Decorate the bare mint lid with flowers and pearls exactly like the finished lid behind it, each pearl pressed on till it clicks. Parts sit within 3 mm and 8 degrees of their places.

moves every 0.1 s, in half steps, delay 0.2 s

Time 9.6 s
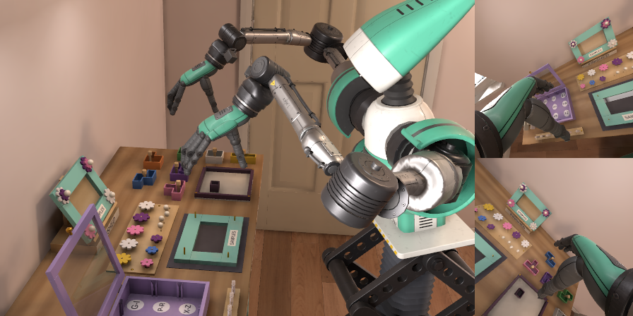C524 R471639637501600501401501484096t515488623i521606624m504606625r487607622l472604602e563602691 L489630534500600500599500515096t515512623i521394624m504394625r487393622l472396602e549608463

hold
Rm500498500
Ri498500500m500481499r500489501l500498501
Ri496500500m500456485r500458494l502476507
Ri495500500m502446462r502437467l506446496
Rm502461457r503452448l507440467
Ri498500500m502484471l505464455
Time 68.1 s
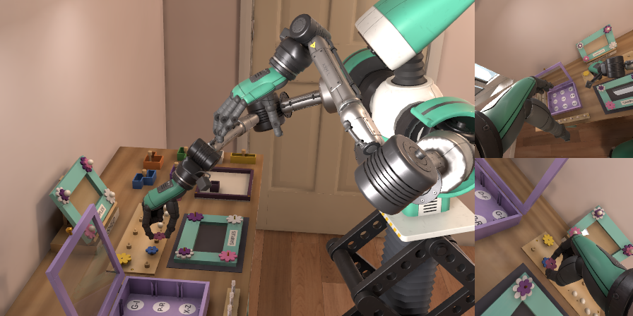C524 R456691559497600499403497475011t515529624i515565625m507545564r490542558l478541552e521641645 L506608524500600500599500515096t515512623i521394624m504394625r487393622l472396602e561598456

R548502604500520498500t501515496i502486496l500500499e550488584
R546502604500520498500e551484578
R541506595500520498500e549484568
R534512579502520498500e542486552
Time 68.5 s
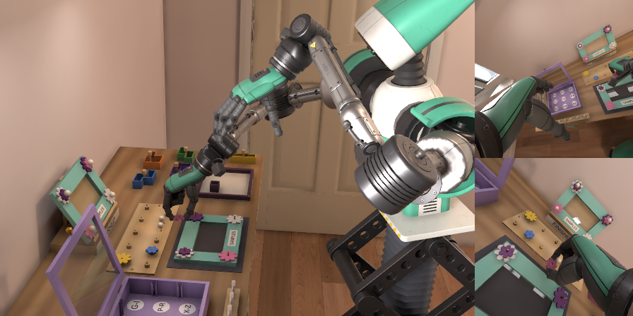C524 R467690584497600499400497491010t515529624i515565625m507545563r490543556l478542551e530639664 L506608524500600500599500515096t515512623i521394624m504394625r487393622l472396602e561598456

R522516550502516498500
R512520523500510500500
R505516507t501510497i502490497
Rt501506499i501494499
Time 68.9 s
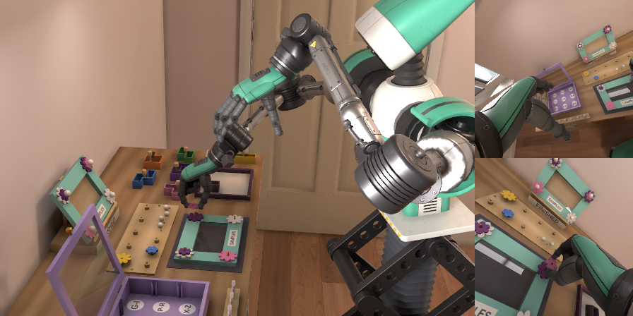C524 R474692599497600500400497503010t515530624i515565625m507545563r490543556l478542551e539636676 L506607524499600500599501515096t515512623i521394624m504394625r487393622l472396602e561598457

R500500500l501500501
Rm500500501
Rr500500501
hold
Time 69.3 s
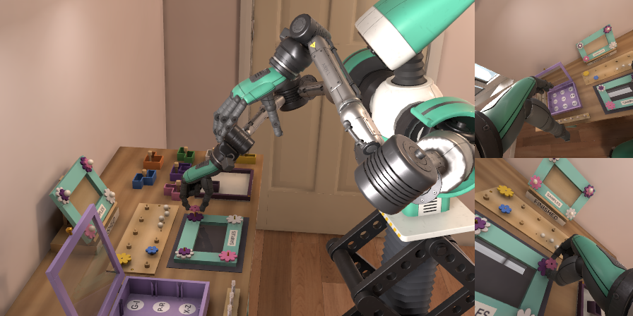C524 R475694601497600500400497506011t515529625i515566625m507545563r490543556l478542551e539636676 L506608524500600500599500515096t515512623i521394624m504394625r487393622l472396602e561598456

hold
R500504498500498498500
R500506498
R502508500502498500500
R502508500
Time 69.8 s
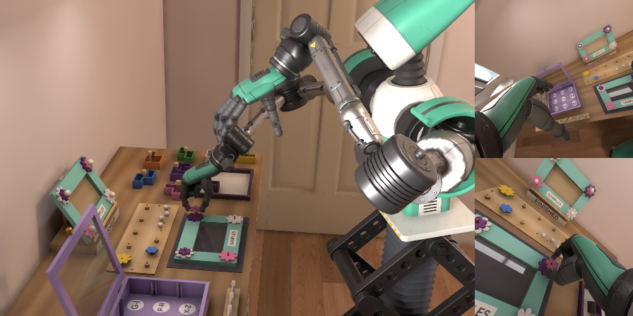C524 R475695601497600500400497506011t515529625i515566625m507545564r490543557l478542552e539636676 L506608524499600500599501515096t515512623i521394624m504394625r487393622l472396602e561598456

R500506500
R500506500
hold
hold
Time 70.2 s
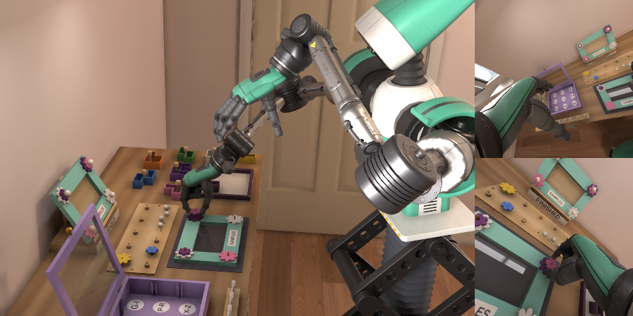C524 R475696601497600500400497505011t515529625i515566625m507545564r490543557l478542552e539637676 L506608524499600500599501515096t515512623i521394624m504394625r487393622l472396602e561598456

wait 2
R500502500t500505499i501495499
R500506500t500502500i500498500
Rt500499500i500501500
Rt500499500i500501500
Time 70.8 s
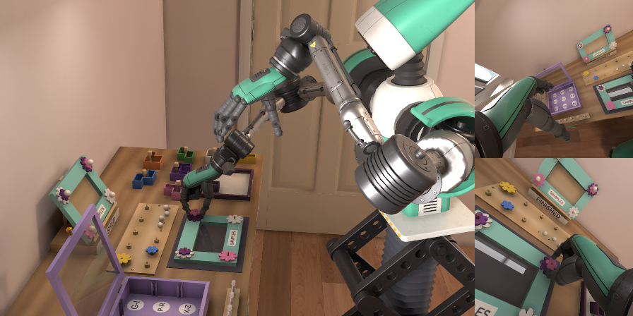C524 R475697601497600500400497505011t515529625i515566625m507545564r490543557l478542552e539637675 L506608524499600500599501515096t515512623i521394624m504394625r487393622l472396602e561598456

Rt500498500i500502500
R500496500t500498500i500502500
R500484500t500494500i500505500m500500502r500499501l500499501
R498472502t500500499i500498500m500499505r500498504l500498503
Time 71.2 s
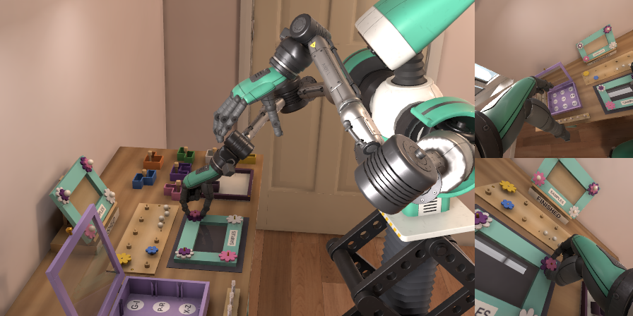C524 R475698601497600500400497505014t515527625i515568626m507545564r490543557l478542552e539638675 L506608524500600500599500515096t515512623i521394624m504394625r487393622l472396602e561598456

R491468506500504500500m499499507r500500504l500499502
R479474514500508500500t500503500m499500506r500500504l501499505
R459482528500516500500m500500505r500500503
R441490539498524500500t500501500m500500502l500499504
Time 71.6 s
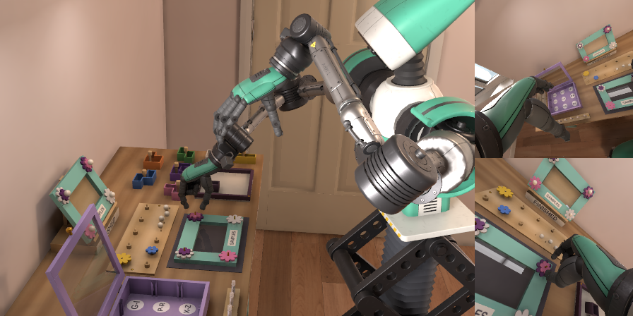C524 R474693601497600500400497506015t515525624i515568626m507543569r490542560l478540554e539636676 L506608524499600500599501515096t515512623i521394624m504394625r487393622l472396602e561598456

R429498544498528500500m500500502r500500502l500500502
R429504546500530500500
R443514539500530500500r500499501e478504477
R457522528500528500500r500499501
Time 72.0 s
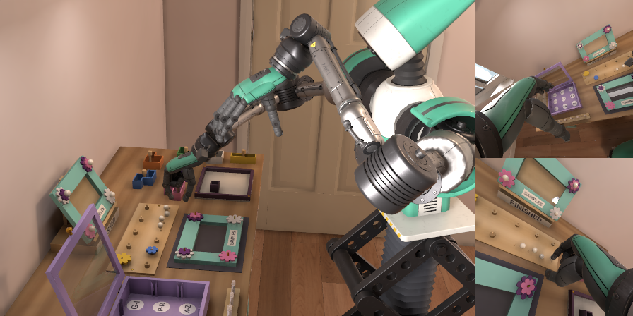C524 R461691610498600500403498524013t515527624i515567626m506543574r490542564l478539559e537636674 L506608524499600500599501515096t515512623i521394624m504394625r487393622l472396602e561598456

R476522515502522500500
R491518506502514500500r500499501
R500512500
hold
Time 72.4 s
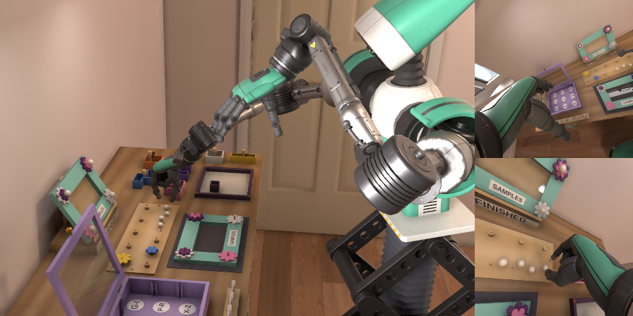C524 R453695615498600501409498541013t515527624i515567626m506543574r490541565l479539559e533638669 L506608524499600500599501515096t515512623i521394624m504394625r487393622l472396602e561598457

hold
R500498500
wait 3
R500512500
R500526498
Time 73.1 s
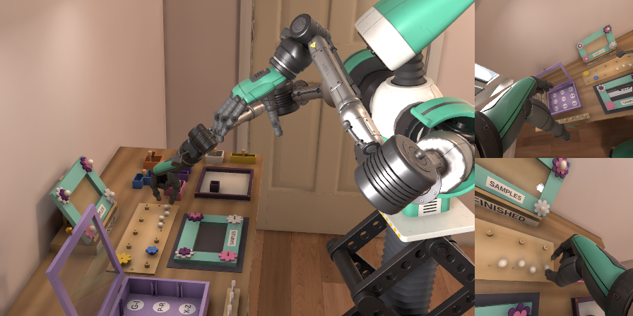C524 R453696615498600501409498542013t515527624i515567626m506543574r490540566l479539559e533638668 L506608524500600500599500515096t515512623i521394624m504394625r487393622l472396602e561598457

R500526498
R500518500t500502500i500496499
R502510500t500504500i500494500
R502504500t500504500
